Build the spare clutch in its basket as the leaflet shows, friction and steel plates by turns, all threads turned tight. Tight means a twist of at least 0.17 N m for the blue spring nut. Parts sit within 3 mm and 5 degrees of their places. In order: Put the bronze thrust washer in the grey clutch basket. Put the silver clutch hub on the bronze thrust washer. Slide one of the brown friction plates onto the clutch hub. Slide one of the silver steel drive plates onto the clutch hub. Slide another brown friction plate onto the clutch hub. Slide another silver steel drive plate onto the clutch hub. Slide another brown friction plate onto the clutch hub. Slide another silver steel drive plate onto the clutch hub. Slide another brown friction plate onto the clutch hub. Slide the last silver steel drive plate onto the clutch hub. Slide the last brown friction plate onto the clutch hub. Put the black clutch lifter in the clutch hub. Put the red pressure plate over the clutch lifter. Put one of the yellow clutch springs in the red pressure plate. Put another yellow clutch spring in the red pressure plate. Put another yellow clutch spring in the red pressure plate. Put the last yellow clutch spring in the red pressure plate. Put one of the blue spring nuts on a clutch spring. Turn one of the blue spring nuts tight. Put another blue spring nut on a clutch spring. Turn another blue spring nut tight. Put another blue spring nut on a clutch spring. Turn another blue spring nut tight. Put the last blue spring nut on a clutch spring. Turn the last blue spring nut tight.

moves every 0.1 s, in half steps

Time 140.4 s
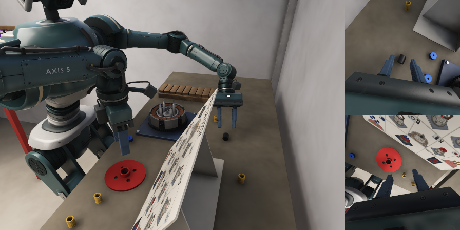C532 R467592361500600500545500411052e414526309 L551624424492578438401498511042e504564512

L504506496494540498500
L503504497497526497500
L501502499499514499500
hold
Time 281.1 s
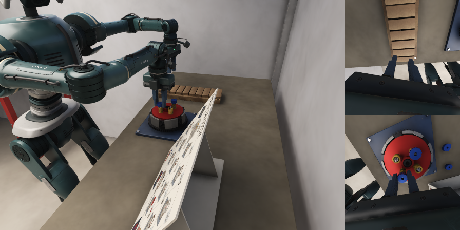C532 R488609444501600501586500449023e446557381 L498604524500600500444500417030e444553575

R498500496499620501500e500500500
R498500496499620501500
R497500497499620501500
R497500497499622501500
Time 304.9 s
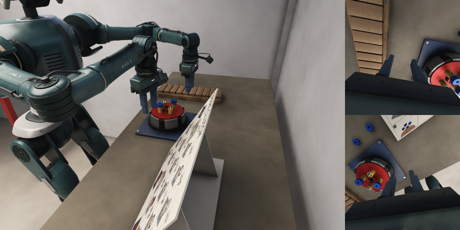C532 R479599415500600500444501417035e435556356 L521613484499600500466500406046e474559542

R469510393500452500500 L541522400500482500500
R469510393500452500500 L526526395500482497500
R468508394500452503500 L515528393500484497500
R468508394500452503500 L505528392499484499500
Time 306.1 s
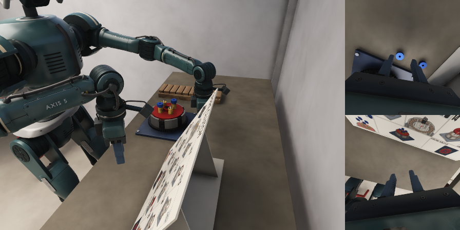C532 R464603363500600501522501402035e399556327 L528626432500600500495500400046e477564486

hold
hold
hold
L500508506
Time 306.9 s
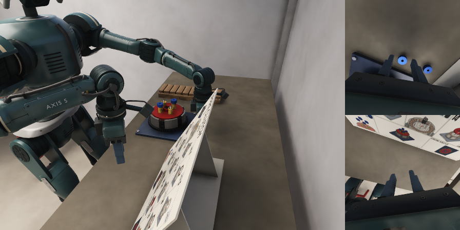C532 R464603364500600500522500402035e399556327 L528632434500600500495500400046e477567488

L500522500
hold
L500504500
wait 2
L500498500500500500460
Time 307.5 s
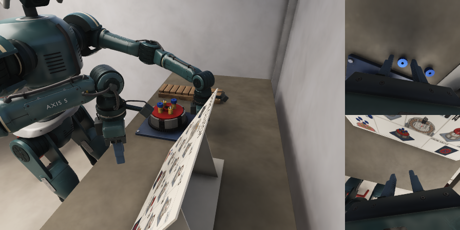C532 R464603364500600500522500402035e399556327 L528634434500600500495500400046e476568487

L500498500500500500460
L500500500500500500460
L500500500500500500464
hold
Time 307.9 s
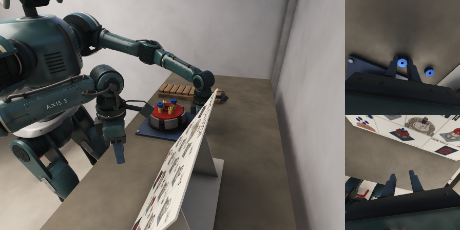C532 R464603364500600500522500402035e399556327 L528634434500600500495500400024e476568487

L500500500
L500496500
L500488500
L499474501500494500500
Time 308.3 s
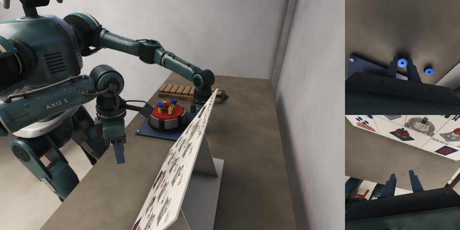C532 R464603364500600500522500402035e399556327 L528633434500600500496500400023e476568488

L493460502500486500500
L485450505500474500500
L475444507500458500500
L468444509500444500500e514474542
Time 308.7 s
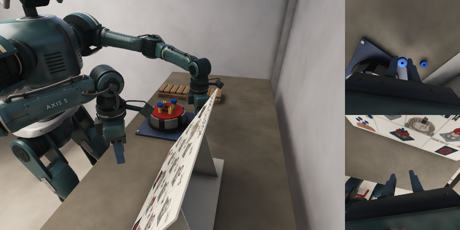C532 R464603364500600500522500402035e399556327 L524621435501600500520500402023e479564494

L461446511501434501500
L460448512500430503500
L460450512499430501500
L456454514500430500500
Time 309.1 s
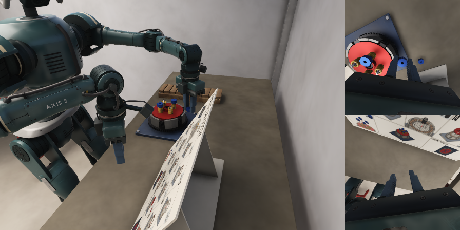C532 R464603364500600501522500402035e399556327 L515610438500600500565500424023e481560503

L450460514501428501500
L447468515501428501500e501490535
L443476516500430500500
L447486515499438501500
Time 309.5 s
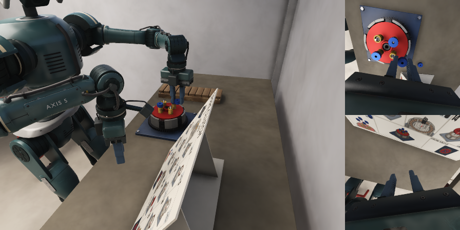C532 R464603364500600501522500402035e399556327 L503604441501600500594499467023e481559511

L457498513500452503500
L472504507501468501500
L487508502500484500500
L496508502500494500500
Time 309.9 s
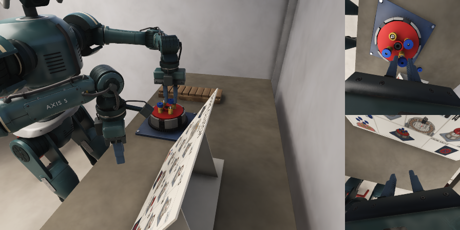C532 R464603364500600500522500402035e399556327 L498605442500600500599500486023e481560514

hold
L500502500
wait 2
L499504499
L499508499
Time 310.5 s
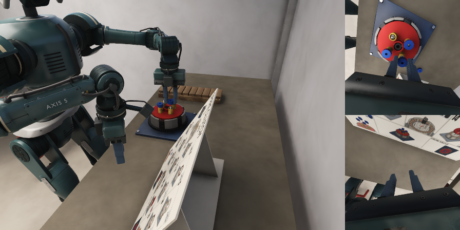C532 R464603364500600500522500402035e399556327 L498605442500600500599500487023e480561514

L499510499
L500510497
L499510499
L500508500
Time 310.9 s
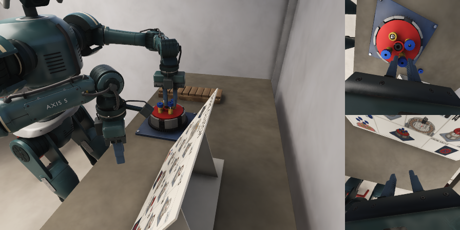C532 R464603364500600500522500402035e399556327 L498608442500600500599500487023e480562514

hold
L500500500
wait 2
L500500500500502500500
L500502500500516500500
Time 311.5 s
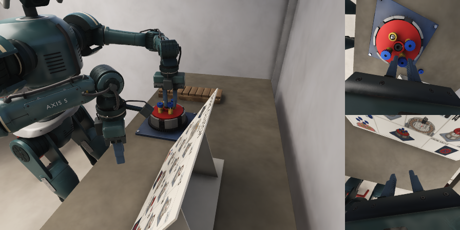C532 R464603364500600500522500402035e399556327 L498608442500600500599500486023e480562514

L500502500500534500500
L500504500500550500500
L500504500500562500500
L500504500500578500500
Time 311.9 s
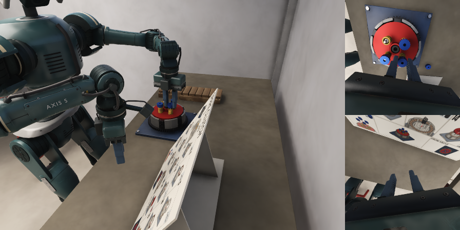C532 R464603364500600500522500402035e399556327 L498609442500600500588500453023e480562514

L499504501500590500500
L500504503500594500500
L500504503500596500500
L501504501500596500500
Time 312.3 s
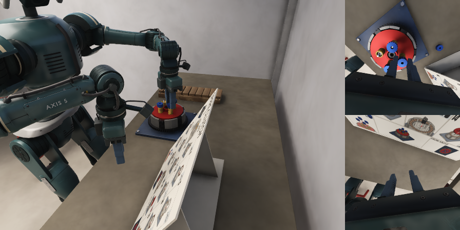C532 R464603363500600500522500402035e399556327 L498609442500600500539500408023e480562514

L500504500501596501500
L500504500500596500500
L499504501500596500500
L499504501501596501500
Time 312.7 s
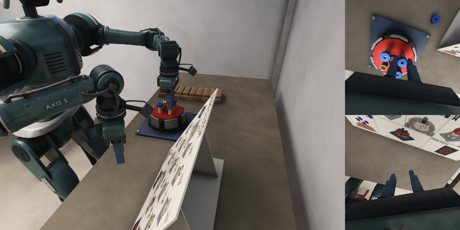C532 R464603364500600500522500402035e399556327 L498609441500600500469500405023e480561514

L497504503501598501500
L497504503500598500500
L497504503501596501500
L498504506501596501500
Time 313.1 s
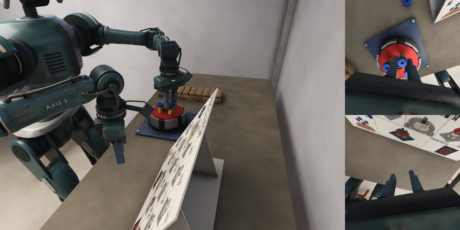C532 R464603363500600501522500402035e399556327 L498609441500600500414500449023e481561514

L498504506500596500500
L500504506501596501500
L502504504501596501500
L502504504500596500500
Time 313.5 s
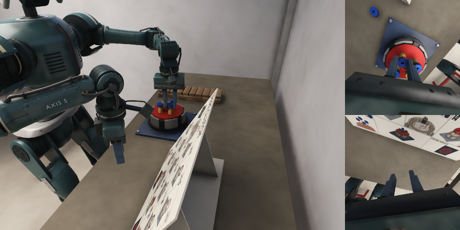C532 R464603364500600500522500402035e399556327 L497609441500600500402500518023e481561514

L502506504500596500500
L502506504501596499500
L502504504501596499500
L503504503500596500500
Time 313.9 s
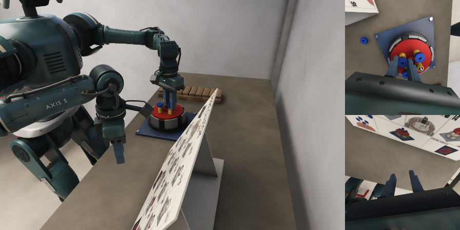C532 R464603364500600500522500402035e399556327 L497609441500600500438500578023e481560514

L503504503500596500500
L503504503500596500500
L503504503500596500500
L503504503500594500500
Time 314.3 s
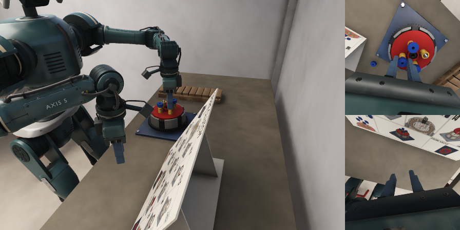C532 R464603364500600500522500402035e399556327 L497609442500600500505500600023e481560514

L504504501500596500500
L504504501500596500500
L503504500500596500500
L503504500499596499500
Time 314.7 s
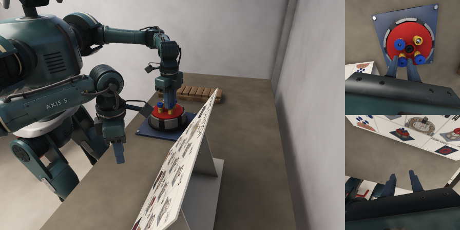C532 R464603364500600500522500402035e399556327 L497609442500600500569500573023e481559514

L503504500499586499500
L503504500500552500500
L503504500500518500500
hold
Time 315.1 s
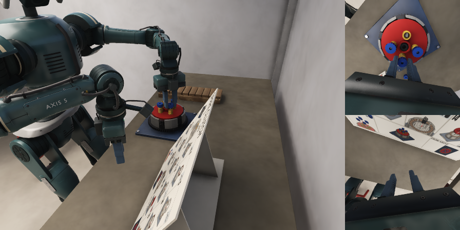C532 R464603364500600500522500402035e399556327 L497609442500600500592500539023e481559514

hold
L500500500500500500500
hold
hold
hold
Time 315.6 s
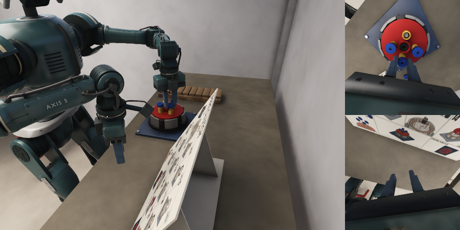C532 R464603364500600500522500402035e399556327 L497609442500600500592500539023e481559514

L500502500500450500510
L500504500500400500509
L500504500500380500500
L501500499500380500500
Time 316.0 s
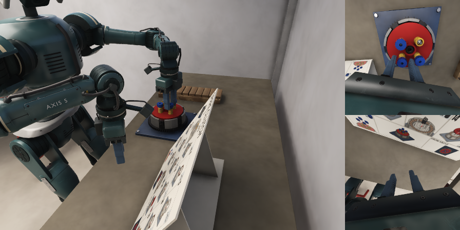C532 R464603364500600500522500402035e399556327 L497610442500600500546500589032e480561514

L500500500500380500500e500502500
L500500500500380500500
L500500500500380500500
L500500500500380500500
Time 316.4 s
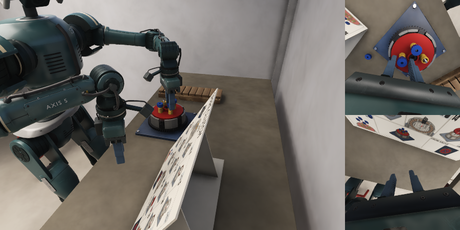C532 R464603364500600500522500402035e399556327 L498610442500600500460500592032e480562514

L500500500500380500500
L500500500500380500500e500504497
L500500500501380501500
L500500500501380501500
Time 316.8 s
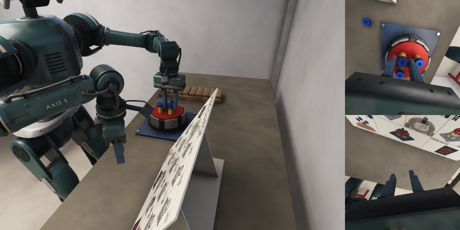C532 R464603364500600500522500402035e399556327 L498609442500600500404500527032e480564514

L500500500500380500500
L500500500500380500500
L500500500500380500500e498508496
L500500500500380500500
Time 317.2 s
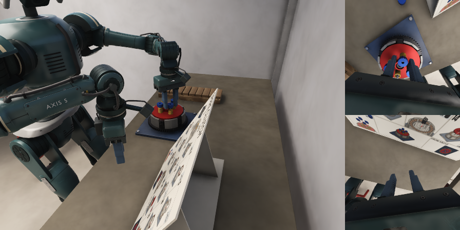C532 R464603364500600500522500402035e399556327 L498609442500600500419500442032e480567514

L500500500500380500500
L500502500501380501500
L500500500501380501500e498508496
L500500500500380500500e500502500
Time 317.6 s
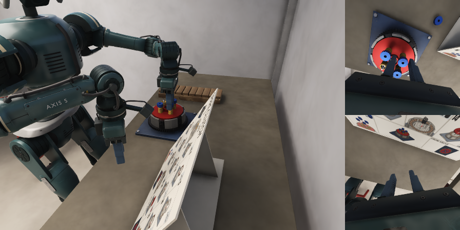C532 R464603364500600500522500402035e399556327 L498610442499600500494500400032e479569513

R500500500 L500500500501380499500e503488503
L500500500500380500500
L500498500500380500500
L500500500500380500500
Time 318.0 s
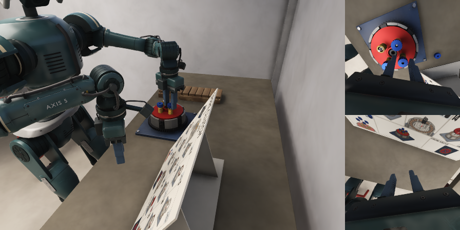C532 R464603364500600500522500402035e399556327 L498609442500600500574500433032e479569513

L500500500500380500500e497512497
L500502500500388500500
L500500500500428500500
hold
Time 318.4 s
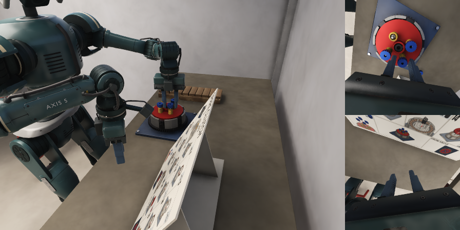C532 R464603364500600500522500402035e399556327 L498610442499600500600501492032e478572512

L500500500500496500500
hold
L500500500500508500468
L500500500500550500500
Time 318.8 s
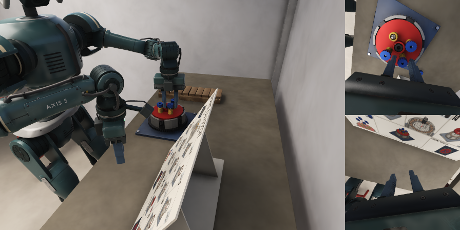C532 R464603364500600500522500402035e399556327 L497610442499600500599501485028e478572512

L500500500500594500500
L500500500500616500500e505480507
L500500500500620500500
L500500500500620500500
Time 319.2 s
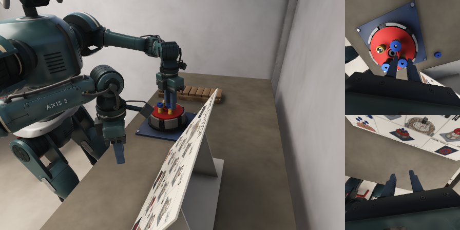C532 R464603364500600500522500402035e399556327 L498610442500600500555501416023e479569513

L499500501500620500500
L499500501500620500500
L499500501500620500500e503484505
L499500501500622500500
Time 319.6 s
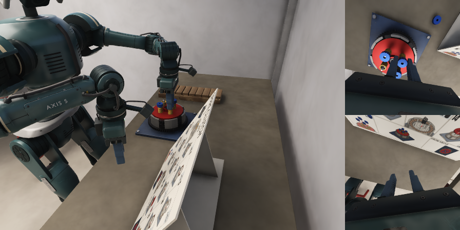C532 R464603364500600500522500402035e399556327 L498610442500600500469500405023e480566513

L499500501500622500500
L497500503500620500500
L499500504501620501500
L499500504501620501500e502486504
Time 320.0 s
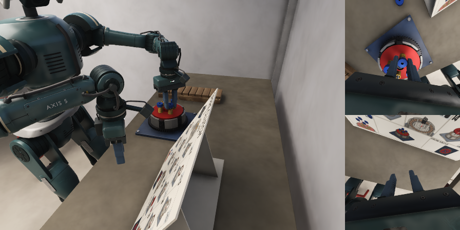C532 R464603363500600501522500402035e399556327 L498610441500600500406500465023e480564514

L499500504501620501500
L499500504501620501500
L500500503501620501500
L502500504501620501500
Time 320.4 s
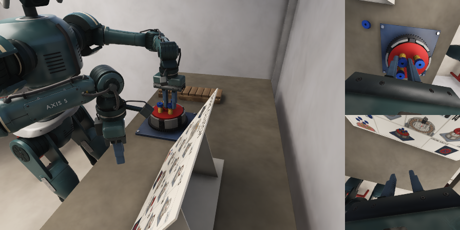C532 R464603364500600500522500402035e399556327 L497610441500600500414500551023e480562514

L502500504501620501500e501488501
L502500504500620500500
L502500504500620500500
L503500503501620499500
